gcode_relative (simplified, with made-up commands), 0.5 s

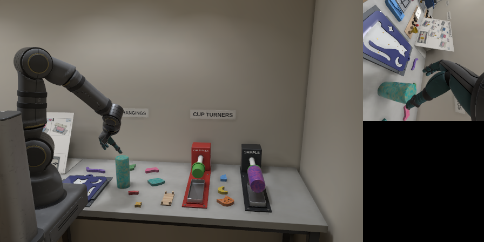R 381 -123 184, 39 -22 -89, 51 86 0, 78, tips 13 -6 105, 18 85 105, 3 84 105. Base. Camera -773 -552 613, 96 12 -25, 12 -99 -1

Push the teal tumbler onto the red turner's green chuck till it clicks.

G91 G1 X20.2 Y-11.2 Z-44.5
